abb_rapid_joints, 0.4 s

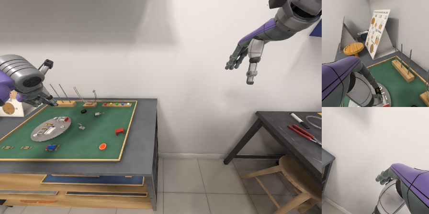R joints 126 58 -61 108 -104 97 -135, 520 -247 299, 0 0 -100, 100 0 0, 96, tips 15 -12 123, 21 106 124, 4 106 125, -13 107 122. L joints 121 71 -89 96 49 -89 118, 567 486 140, 36 -2 -93, -6 -100 -1, 6, tips 15 -33 124, 16 -62 125, 7 -45 62, -10 -43 56. Torso joints 387. Base. Head 0 39. Camera 185 0 427, 78 0 -63, 0 -100 0
T_ROB_R: MoveAbsJ [126.5,58.4,-60.8,108.1,-103.7,97.3,-135.1], vmax, fine, tool0;
T_ROB_R: g_MoveTo 96.0;
T_ROB_R: Set_thumb [14.9,-12.0,123.1];
T_ROB_R: Set_index [21.1,105.6,124.2];
T_ROB_R: Set_middle [3.9,106.3,125.3];
T_ROB_R: Set_ring [-12.6,106.7,121.6];
T_ROB_L: MoveAbsJ [120.9,71.2,-88.6,95.7,48.5,-88.9,117.7], vmax, fine, tool0;
T_ROB_L: g_MoveTo 5.6;
T_ROB_L: Set_thumb [15.1,-33.0,124.3];
T_ROB_L: Set_index [15.8,-62.3,125.3];
T_ROB_L: Set_middle [6.5,-45.0,62.4];
T_ROB_L: Set_ring [-10.0,-42.6,55.9];
Set_torso [387.1];
Set_base [0.0,0.0,0.0];
Set_head [0.0,39.0];

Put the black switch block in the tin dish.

T_ROB_R: MoveAbsJ [126.4,58.3,-60.8,108.1,-103.7,97.3,-135.1], vmax, fine, tool0;
T_ROB_L: MoveAbsJ [112.2,83.6,-90.4,99.3,45.7,-76.5,118.0], vmax, fine, tool0;
T_ROB_L: g_MoveTo 0.0;
T_ROB_L: Set_thumb [16.9,-50.8,118.7];
T_ROB_L: Set_index [18.3,-45.5,119.5];
T_ROB_L: Set_ring [-9.9,-42.7,55.8];
Set_base [0.0,0.1,0.0];
